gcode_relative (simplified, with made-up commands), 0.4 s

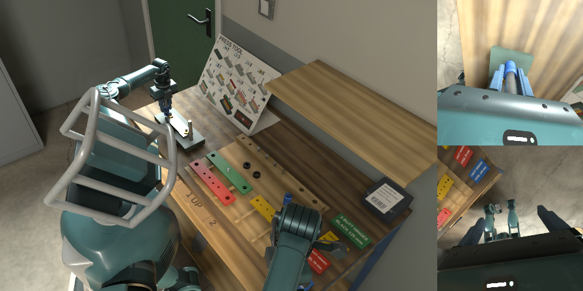R 375 -181 337, 0 0 -100, 0 -100 0, 110. L 135 755 69, 0 0 -100, 88 47 0, 26. Base. Camera 194 -481 1055, 10 70 -71, 99 -14 0

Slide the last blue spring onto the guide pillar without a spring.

T2 G91 G1 X0.2 Y0.2 Z0.4 A0.2 B0.0 C0.0 S37.0
